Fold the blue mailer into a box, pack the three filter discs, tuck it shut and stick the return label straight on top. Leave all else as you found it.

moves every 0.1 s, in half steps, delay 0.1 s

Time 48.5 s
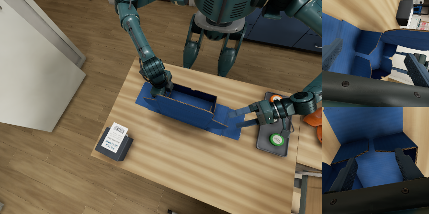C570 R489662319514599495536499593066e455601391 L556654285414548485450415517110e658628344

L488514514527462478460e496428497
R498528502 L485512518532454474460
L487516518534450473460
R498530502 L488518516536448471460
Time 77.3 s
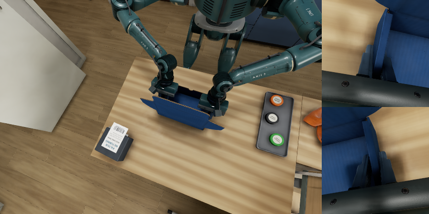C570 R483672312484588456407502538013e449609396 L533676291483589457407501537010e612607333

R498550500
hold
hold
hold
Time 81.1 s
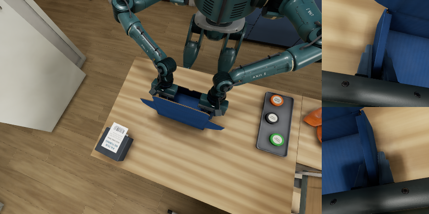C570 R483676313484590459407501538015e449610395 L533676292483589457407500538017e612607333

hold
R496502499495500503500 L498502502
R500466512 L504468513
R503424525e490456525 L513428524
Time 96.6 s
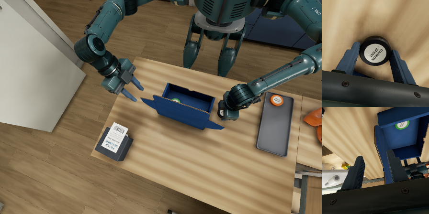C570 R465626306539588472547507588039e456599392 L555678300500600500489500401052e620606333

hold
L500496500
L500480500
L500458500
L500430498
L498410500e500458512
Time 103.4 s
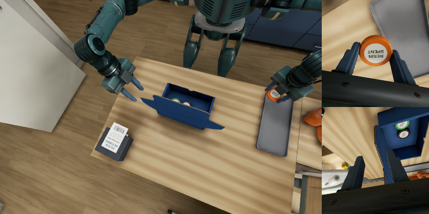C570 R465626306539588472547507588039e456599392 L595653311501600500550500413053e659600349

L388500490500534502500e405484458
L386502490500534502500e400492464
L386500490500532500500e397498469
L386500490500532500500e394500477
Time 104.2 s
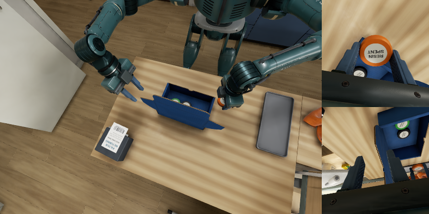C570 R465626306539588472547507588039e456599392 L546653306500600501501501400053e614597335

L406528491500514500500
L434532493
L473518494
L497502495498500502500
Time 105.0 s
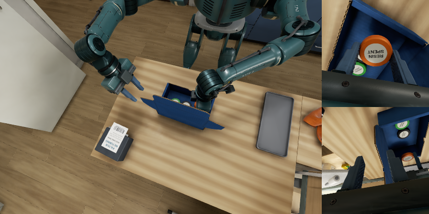C570 R465626306539588472547507588039e456599392 L525658304500600500488500401053e592603337

L500576502e501530492
L500588502
L500572502
L500552500
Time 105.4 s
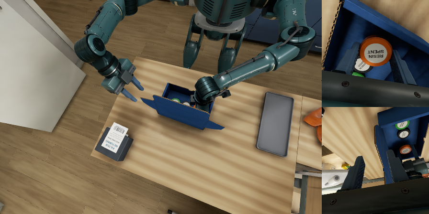C570 R465626306539588473547507588039e456599392 L525671304500600500488500401053e593608336

L500532500500500500510
L500516500
hold
hold
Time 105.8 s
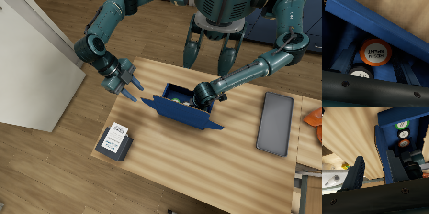C570 R465626306539588472547507588039e456599392 L525679304500600500488500401063e592613335

L500496500
L500470500
L500438500
L500412498e501454508
L505402497500500500479e504446513
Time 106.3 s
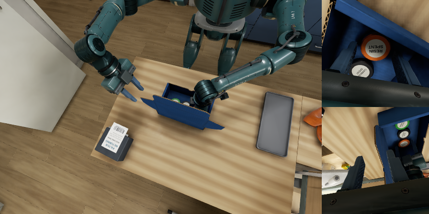C570 R465626306539588473547507588039e456599392 L525670304500600500488500401063e593607336

L524408487501500504500
L544420476503502510500
L564434463504504529500
L573446458504508545500
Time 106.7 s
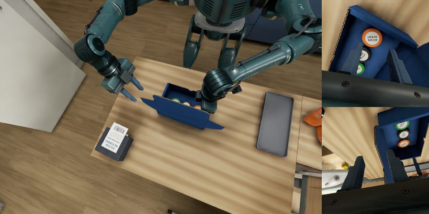C570 R465626306540588472547507588039e456599392 L530653301496600501488500401042e598600336

L579450455505508553500e641516490
L575452452506508555500e623528499
L553456439506508555500e579540499
L529462425507508551500e527540496
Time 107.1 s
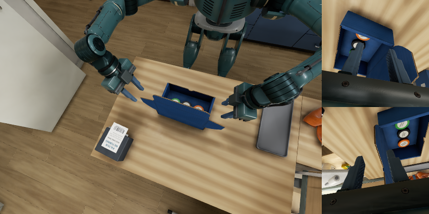C570 R465626306539588472547507588039e456599392 L548640290455589505482497402042e630605334

L497474423506508543500e473532490
L472484427503506535500
L467492445501504524500
L482496473
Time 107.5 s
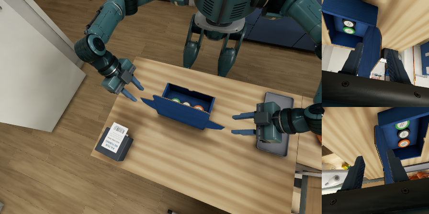C570 R465626306539588472547507588039e456599392 L548635276433573510479494403042e624610332

L495498493500500502500
hold
hold
R513526492 L478522511
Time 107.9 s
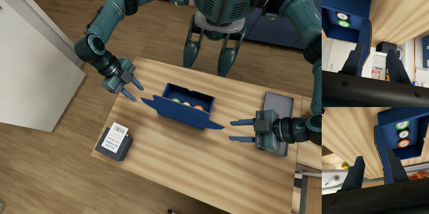C570 R465626306539588472547507588039e456599392 L546634272429570511478493403042e618611332

R528552486500498500500 L458542522
R533564484 L450552523
R528558490500500500468 L457546520500500500466
R518534501 L475528521
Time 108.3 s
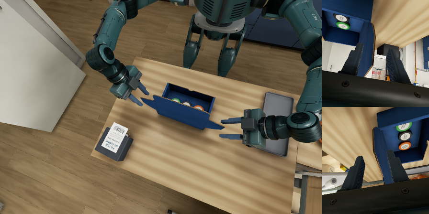C570 R469635304540588473546506589039e455603391 L539642275429570511478493403042e619615331

R511512510 L495510518
R506500513 L506502515
R505500511500500500482 L506500513500500500481e522494503
R503500507 L503500508
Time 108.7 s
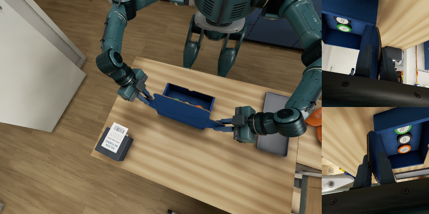C570 R472639305539588473546507588009e452605393 L536645279429570511478493403010e621617331

L502500502
hold
R502500502500504498500 L500500500500496500500
R505500507500526498500e480490529 L501500506500474502500
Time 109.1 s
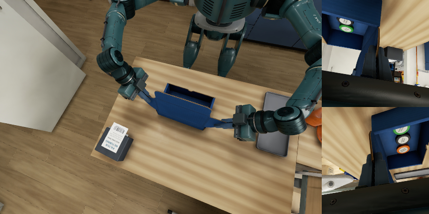C570 R473639306539588473546507588002e451605394 L537646280429570511478493403002e623617332

R510502514499552496500 L502502516500450502500
R514502516499562496500 L501502522499440504500e576466519
R514502514499560496500e480476542 L499502522501442504500e554452520
R512502512499556496500e490472531 L497502520502446502500
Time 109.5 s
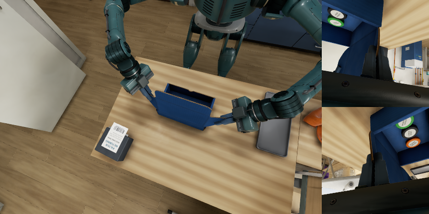C570 R474639308531587460571507570002e445603402 L537646283428568489508493401002e636613334

R515502510499554496500 L495504520500448502500
R515502508498552498500 L493504519499452504500
R515504508496550497500 L493506519499454504500e489466507
R515504508496550497500 L491506519499454504500e481502493
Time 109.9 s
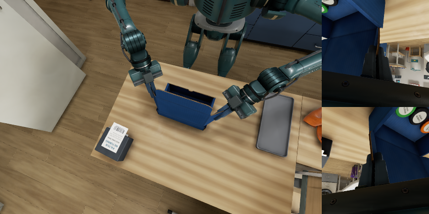C570 R478639310512584448595506532002e444596409 L536646288436565459550494414002e640600338

R519504507494556497500 L485508520499446506500e468528481
R524504503493566495500 L481508520499438508500e445524478
R526504502491574495500 L477508519499430510500e416508480
R529504498491578493500 L473506516498426512500e389498484
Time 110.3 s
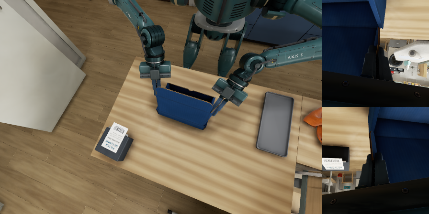C570 R481640312493581442600504493002e447590408 L534646291452561436578496438002e634603336

R524510503480558497500 L481512518488444514500
R520518517466526509500 L493520519471476516500
R517524525461502517500 L501526522462500515500
R513526524463492519500 L503528519462508513500
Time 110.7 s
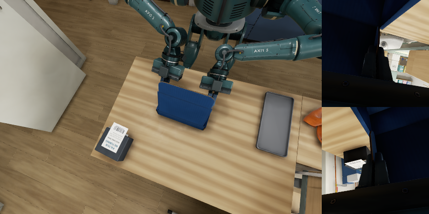C570 R486642314470571437588496453002e454585402 L531648295475547415596503473002e618605333

R509526521469486522500e490514501 L506528515465514507500e503530494
R505526519474480525500e484524502 L508526511465520501500e512522498
R505518511485482518500e482528501 L505520509476518497500
R504510503495490507500e490516501
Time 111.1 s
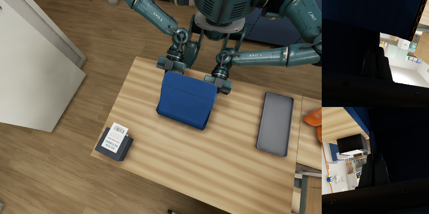C570 R487647319467547418592499462002e451589403 L533653297464519409593501464002e620612332

R504504499e498502500
hold
R504504499502498500534
hold
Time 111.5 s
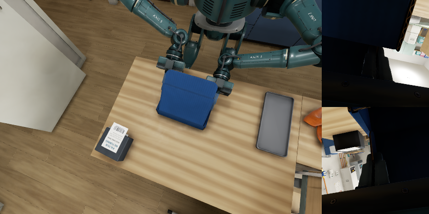C570 R487648320468543416594501465002e449591403 L534654298461514409592499461002e620613332

hold
hold
R498500498
hold
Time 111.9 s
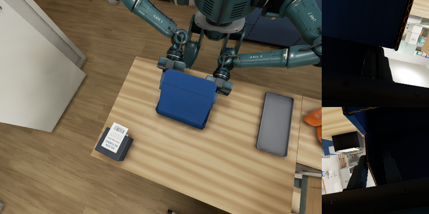C570 R488649320468544416594502466031e450591403 L533654298461515409592498460002e620612332

hold
R497498508
R492494517
R496482540
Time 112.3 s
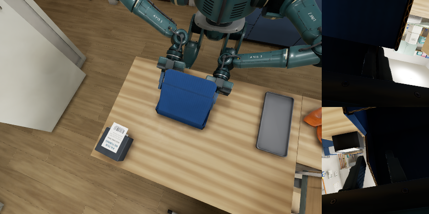C570 R487648320468544416594502466036e449591404 L533654298461515409592498460002e620612332

R509468564
R497454562511488506500e477470576
R466444540527472512500e465468618
R451442517536460515514e472470625
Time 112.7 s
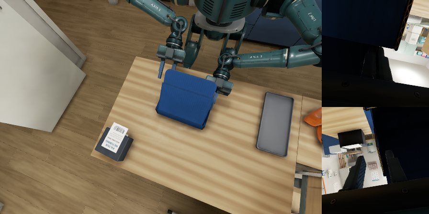C570 R487642331471546416595504469036e445587414 L533654298460515409592498460002e620612332

R463446493536456515500e496468582
R479452477534458515500e511468536
R486454470534458515500e508488499
R493456463538456517500e503508462
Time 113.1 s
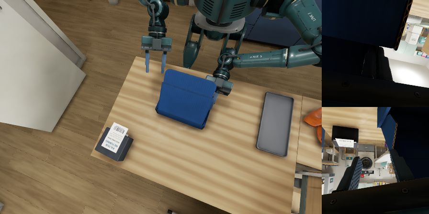C570 R479630331489564424598519502050e442581432 L533654298460515409591498460002e620612332

R503456452542450520500e511516425
R514460447546446521500e532504402
R540472449550440521500
R565484453553434524500
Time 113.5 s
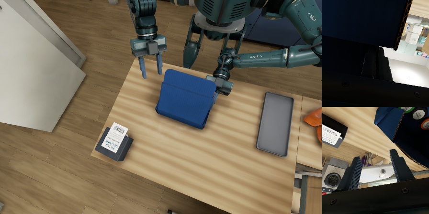C570 R480619320503586449584526548050e450581412 L533654298460515409591498460002e620612332

R575494458549438523500
R569498467544446520500
R560500472540452520500
R569502469530462514500
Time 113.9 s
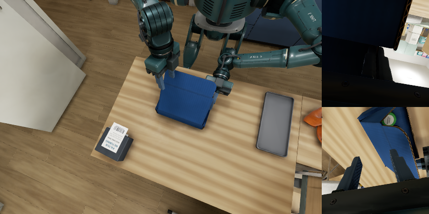C570 R495618312503599484550512586050e475582387 L533654298460515409591498460002e620612332

R584502465515478508500e620516438
R573516484508492503500
R544536518506500499500
R517548535505502497500
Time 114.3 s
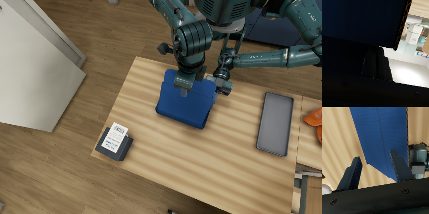C570 R510620308498600496536504593050e491585379 L533654298460515409591498459002e620612332

R508544531
R505544519 L503506496
R503546510500500500504
R498544502493500505500e481500507
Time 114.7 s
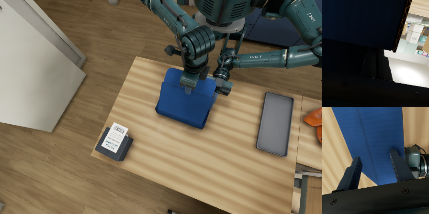C570 R513629314500600499537501593050e482585382 L533654299460513409591498459002e620613332

R495542495482500510500
R492536487479500509500
R489536480485500506500
R487536476502500500500
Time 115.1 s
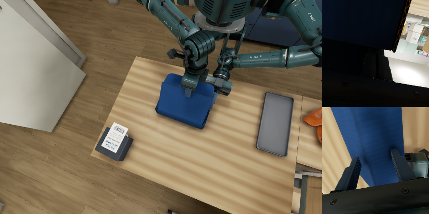C570 R513636314496599489537512592054e478585384 L533654299460514409591498459002e620613332

R488534472519500493500 L503504496504498499534
R489528478519500493500
R493516489509500495500
hold
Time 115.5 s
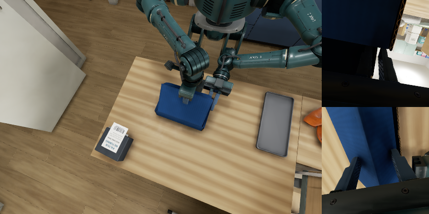C570 R511643309499600498537502593054e481592379 L534654298461515409592498460022e620613332

L498500500
R496504497500500502500
hold
L508500503
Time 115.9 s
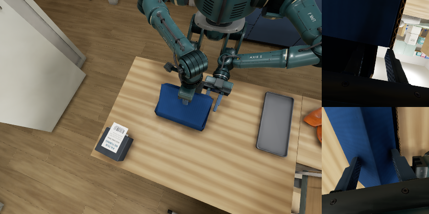C570 R511643309500600498537502593054e482592379 L533654298461516409592498460036e620613332

L519498509
L531494527
L539490552e524494503
L552486560e536488505
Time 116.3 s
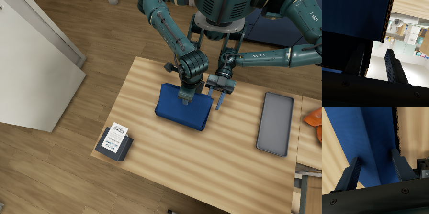C570 R511643309500600498537502593054e482592379 L537654301461516409592498460036e623613332

L568484546e557488510
R498510502491500505500 L584480518e590486521
R501520508479500509500 L594476489500500500494e616482539
R502524514472500512500e463470531 L570482465515498494500e609484544
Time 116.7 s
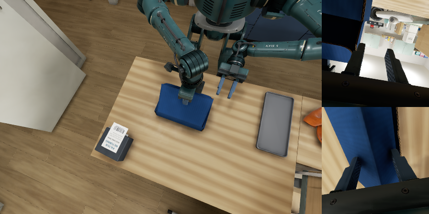C570 R512643310499600496537504593054e481591379 L551650311461516409592498460036e636610335

R502524514474500510500e471470530 L525494449539496483500e562474533
R500524512474500510500 L496500443556496476500
R501526510474500510500 L486500443560498474500
R503526510476500511500 L486498445560498476500e476472497
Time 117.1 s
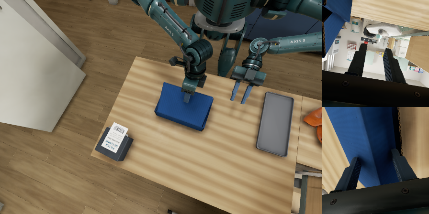C570 R513648312491597476536526590054e474585386 L560648301466541416592498461030e650604342

R503524508479500509500 L486502445562496474500e458496482
R501520508479500509500 L488506444564498473500e437498475
R501518506481500507500 L485504449560498476500
R501514506485500508500 L488502456551498479500
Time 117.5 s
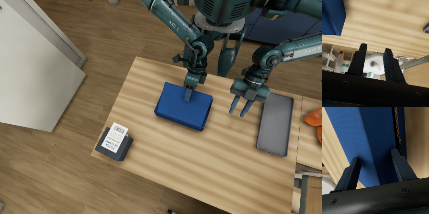C570 R513653315484590459533544584054e473582389 L557648289478580443593499462030e641600339

R501512506485500506500 L490502458545498480500
R503510508496500501504 L493500463538498485500
R506506517528500490500 L495500479521500493500
R509502521553500479500
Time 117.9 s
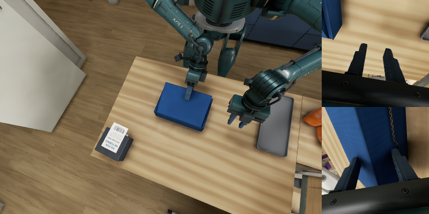C570 R514655316481585451532552579058e473580390 L554648280490596475593500463030e622600335

R509506520560500476500e498542473
R508514515554498477500e508542469
R507520511543498482500
R507522507530498486500
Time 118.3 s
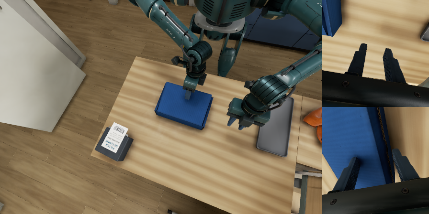C570 R515656320494599487537515592058e473588385 L554648279491597478593500463030e621601334

R506522503515500492500
R504522503
R502520500
R502518500
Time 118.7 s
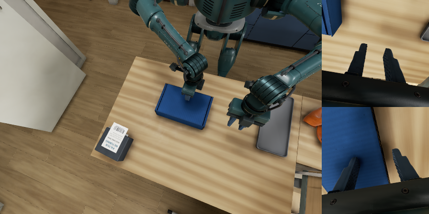C570 R516660321500600500537500593058e474593382 L554648279491597477593500463030e621601334

hold
hold
hold
hold
R502508500
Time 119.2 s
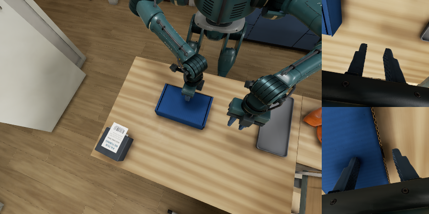C570 R516662321500600499537501593058e474594381 L554648279491597477593500463030e621601334

hold
L500502498
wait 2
R496470499502498498472
R488434496500498500500e500470514
R463424493481500507500e481452538
R438442493462500515500e455448558
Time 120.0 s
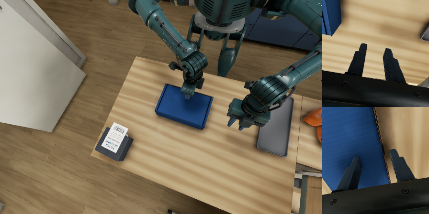C570 R514655320500600499537501593046e473591383 L555648279491597477593500463030e621601334

R418466494453498518500e440458570
R412480492451498519500
R410492491451498519500
R408494491451498519500
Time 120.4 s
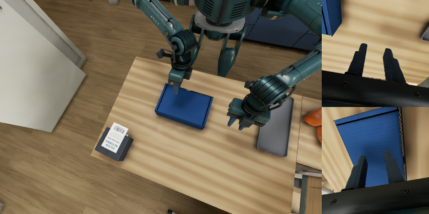C570 R496646318486592463533540586030e459581400 L554648279491597477593500463030e621601334

R408496493451498519500e438514564
R410494491451498519500e433538559
R411496489449498519500e429566557
R409498487449498519500e436574554
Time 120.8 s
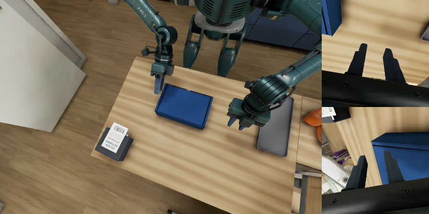C570 R479645317477573435526568568030e448585410 L555648279491597477593500463030e621600334

R410500481449500519500
R415506474449500519500
R422520463449498521500
R432528452451498521500
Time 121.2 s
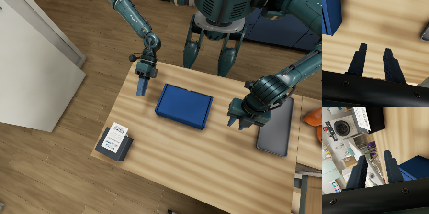C570 R459646313470540414515591537030e437601420 L555648279491597477593500463030e621601334

R444538442459498516500
R454542437470498512500e510558457
R459546434
R465544436493500503500
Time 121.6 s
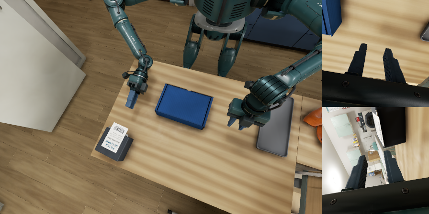C570 R445655300468509406503600508030e437619412 L554648279491597477593500463030e621601334

R478526458498500502500
hold
hold
hold
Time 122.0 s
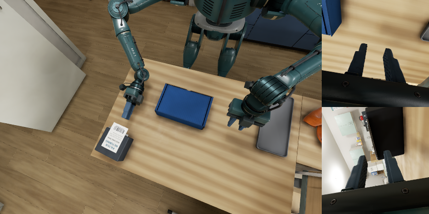C570 R441660293468507406503600507030e439623408 L554648279491597477593500463030e621601334

hold
hold
R493500477
R484502453
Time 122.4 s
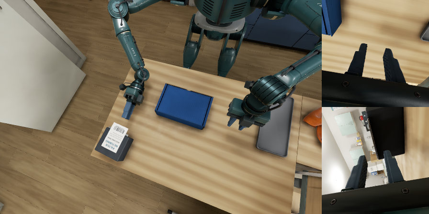C570 R441660291468507406503600507030e439623407 L554648279491597477593500463030e621601334

R482504445e527506455
R483502449
R490498468
hold
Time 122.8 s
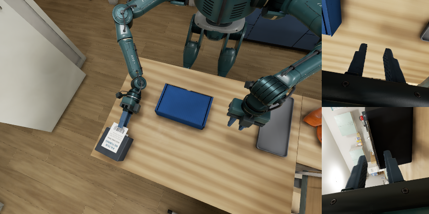C570 R438660281468507406503600507030e444624400 L555648279491597477593500463030e621601334

hold
R500500500500500500470
hold
hold
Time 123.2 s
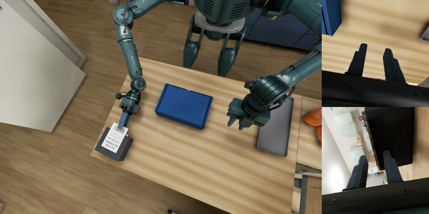C570 R437660281468507406503600507023e444624399 L554648279491597477593500463030e621601334

hold
hold
hold
R500502502
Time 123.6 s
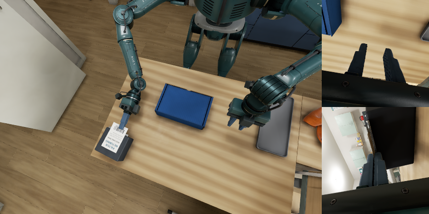C570 R437660281468507406503600506000e444624399 L555648279491597477593500463030e621601334

R501494504
R501480506
R503460507
R500442502
